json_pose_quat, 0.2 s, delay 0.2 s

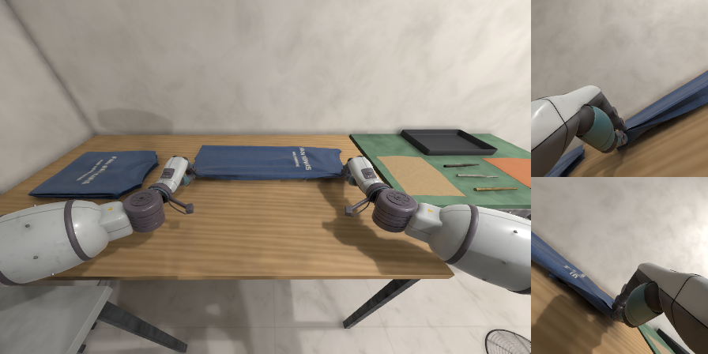R 791 -315 42, 73 -8 -68, 69 9 72, 0, tips 20 47 154, 30 62 155, 6 61 155. L 794 286 42, 73 -1 -68, -68 0 -73, 0, tips 23 -46 153, 30 -64 155, 6 -60 153. Base. Head 0 40. Camera 259 0 471, 77 0 -64, 0 -100 0
{"right": {"position": [0.791, -0.315, 0.042], "rotation": [0.320, 0.630, 0.665, 0.240], "gripper": 0.000, "thumb": [0.020, 0.047, 0.154], "index": [0.030, 0.062, 0.155], "middle": [0.006, 0.061, 0.155]}, "left": {"position": [0.794, 0.286, 0.042], "rotation": [0.278, -0.648, 0.650, -0.284], "gripper": 0.000, "thumb": [0.023, -0.046, 0.153], "index": [0.030, -0.064, 0.155], "middle": [0.006, -0.060, 0.153]}, "base": [0.000, 0.000, 0.000], "head": [-0.001, 0.700]}

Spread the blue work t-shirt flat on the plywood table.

{"right": {"position": [0.785, -0.315, 0.038], "rotation": [0.320, 0.630, 0.666, 0.239], "thumb": [0.023, 0.066, 0.148], "index": [0.030, 0.052, 0.151], "middle": [0.006, 0.056, 0.152]}, "left": {"position": [0.788, 0.286, 0.038], "rotation": [0.278, -0.648, 0.650, -0.283], "thumb": [0.025, -0.076, 0.141], "index": [0.029, -0.041, 0.145], "middle": [0.007, -0.054, 0.149]}}
